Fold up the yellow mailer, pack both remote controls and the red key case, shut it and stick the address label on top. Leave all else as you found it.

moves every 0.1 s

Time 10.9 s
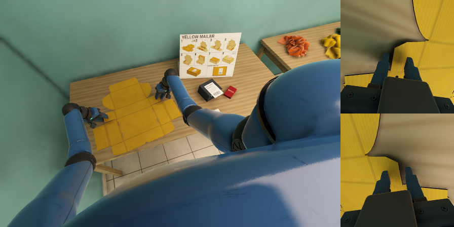C561 R482701394461592496584537539032e530631322 L397701354527592528584463540032e422631270

R490494494 L510494504
R490483495499500499500 L510484504499500500500
R486477493498499498500 L514476506497501500500
R480474490498498496500 L520474509495502501500
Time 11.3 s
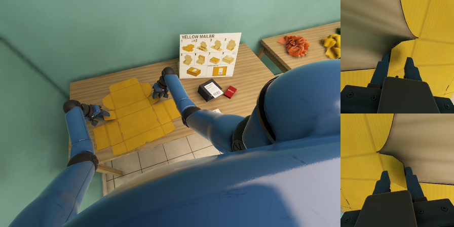C561 R478695392462593495584536539033e528631321 L401695356527592526584464540033e424632271

R474475488498498495500 L525476512495502501500
R470480487498499494500 L530480514494502502500
R468489486498499494500 L532488515494501503500
R468496486500499494500 L531496515495501504500
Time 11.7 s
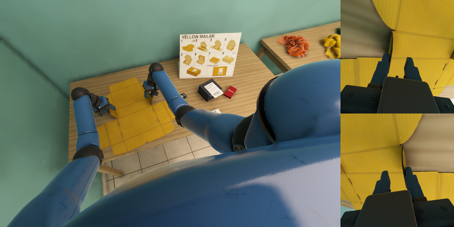C561 R465687386471595492587530540032e521629321 L414686362525595518586470541033e429629277

R471505486501499494500 L530505513496501504500
R473511487 L528512512498500503500
R476518488500500499500 L524518511
R481523491 L519523509
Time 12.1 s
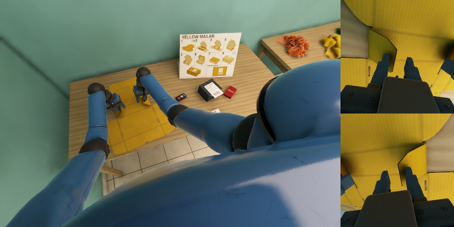C561 R453692381477597492588524541032e513626320 L426691367520597514588476541032e435626283

R486523494 L514523506500500500500
R492520496 L508520503
R496513498 L504513501
L501505501
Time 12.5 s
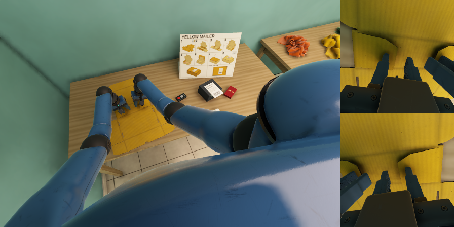C561 R449700379477597492588524541032e509623321 L430700369520597513588476541033e436624286

R503493501501500498500 L497492499500500501500
R509478504502500496500 L491477496499500504500
R517470508503500494500 L483471492496500507500
R525473511503500491500 L476473488494500508500
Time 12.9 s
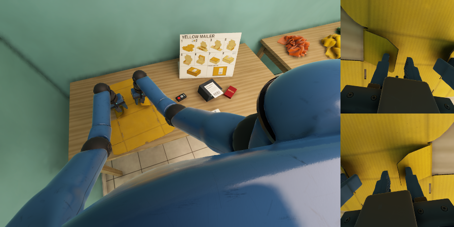C561 R453692380482598495589518542032e511625320 L426692367515598511589482542032e436625284

R531482514503500488500 L469487486493500509500
R536491518503500487500 L463506484493500511500
R534497507503500490500 L471519485497500510500
R527500485504500497500 L489523488507500509500
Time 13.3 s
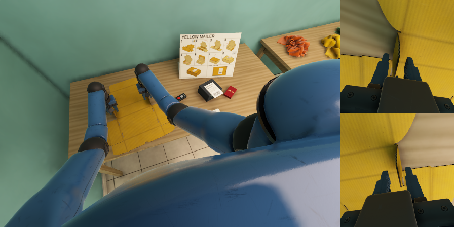C561 R467687386499600500591501542032e514626320 L412693361500600503590499543032e434626282

R522501465506506502518 L500519491511500507486
R519500453506517504500 L503508494
R517501449506526506500 L502501499502500501468
R515504450506530507500
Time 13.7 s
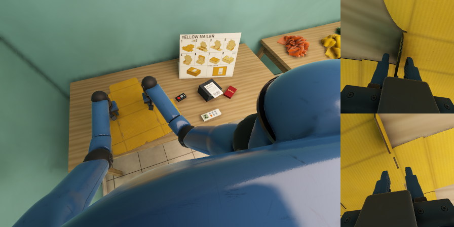C561 R476687368495599510598503521038e526642300 L412698359494599513590500543032e437633275

R512505450505532509500
R507504449505534514500
R504503450506536517500 L500499500499500499500
R502502452506537519500 L500498499497500498500
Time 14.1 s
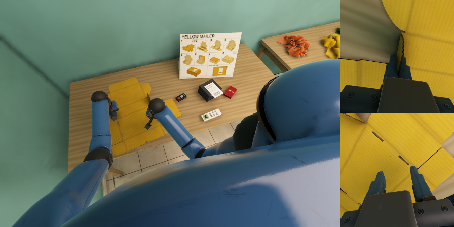C561 R480689346485596524593522471050e544648275 L412698359494599512590500543006e437632275

R501502455506536520500 L500496500495500498500
R500502460506533518500 L499496502494500497500
R500502465505530517500 L499496502493500497500
R495509467504526515500 L499497501495500498500
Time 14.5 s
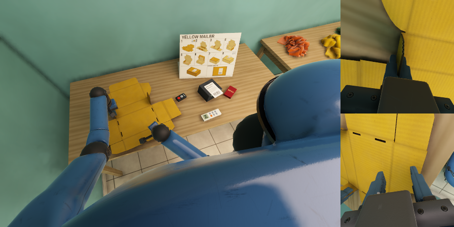C561 R481690328476587544558549434050e563647262 L412697360498600504590500543006e435628281

R488520467503522513500
R488520476502514509500 L500499499499500499500
R494509490501506504500
hold
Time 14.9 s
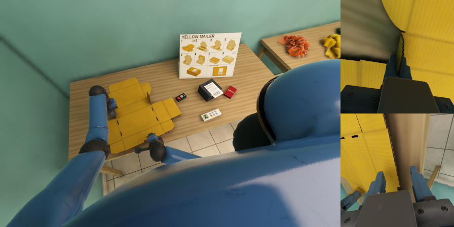C561 R477696318476582552535558426050e568646265 L412696359499600502590500543006e434627282

L500500500499500500500
hold
hold
R498502504499500500500
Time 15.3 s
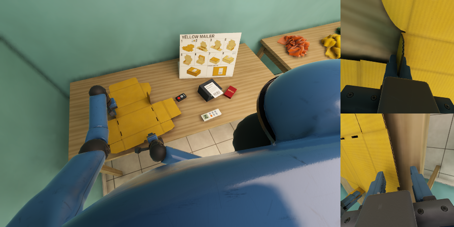C561 R477696318476582552535558426050e568646265 L412696360499600502590500543006e434626282

R496505509
R494506513
R494503514
R495501510
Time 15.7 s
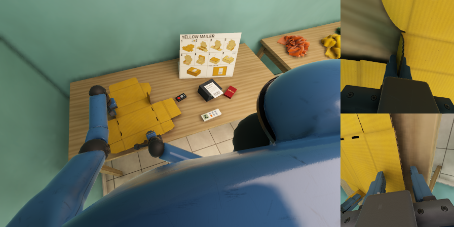C561 R475698323476582551535557426050e564647265 L412696360499600502590500543006e434626282

R497500505 L500500499499500499516
R500500503 L500500499499500500500
hold
hold
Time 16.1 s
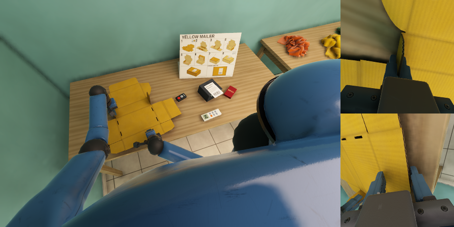C561 R474699325476582551535557426050e562647265 L412696359499600502590500543006e434626282

hold
hold
hold
L504498492
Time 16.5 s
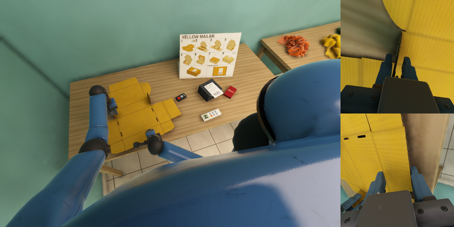C561 R474699325476582551535557426050e563647265 L412696359499600501590500543022e434626282

R499499500 L511495478
R499499501 L520496472506500497500
L529498475514501492478
L541499489517502487500
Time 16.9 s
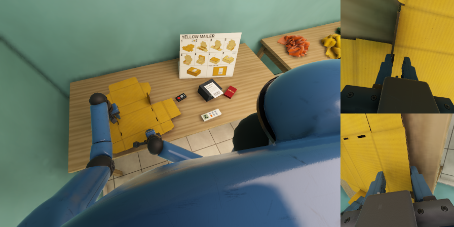C561 R474699325476582551535557426050e562647265 L420695349504599511590491542022e439638266

R499499501 L554500509516503482500
R499500502 L556503520512503481500
R499501503 L549508521509503483500
R499500503 L534514515506502488500
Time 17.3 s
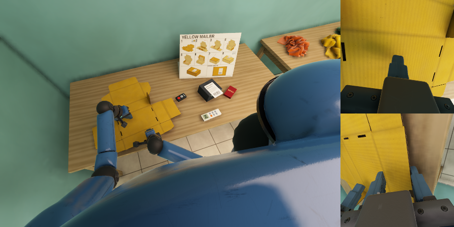C561 R473699326476582551535557426050e562647266 L443696355530591529586461533000e442641260

R499499502 L517519507
R498495503498499499500 L505517502
R497490506494499498490 L501512500501500500500
R496485509490500498500 L501510499
